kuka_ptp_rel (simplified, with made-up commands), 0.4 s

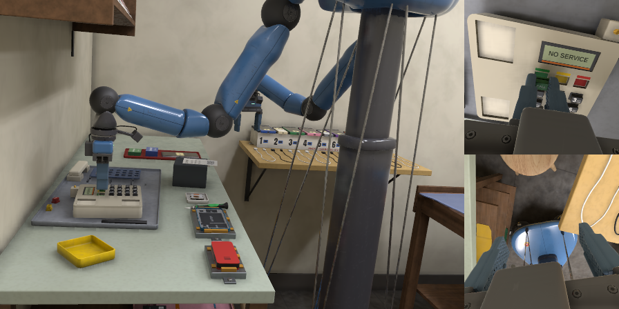R joints -17 28 86 0 -114 17, 567 -65 136, 0 0 -100, 0 -100 0, 94. L joints 80 23 82 0 -105 -12, 168 700 69, 0 0 -100, 93 -37 0, 16. Torso joints 751. Base. Camera -1040 1138 441, 80 -57 -21, -56 -82 8

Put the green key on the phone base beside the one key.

L: PTP_REL {A1 0.09, A2 -0.04, A3 -0.89, A4 0.00, A5 0.92, A6 -0.09}
L: GRIP(12.3)
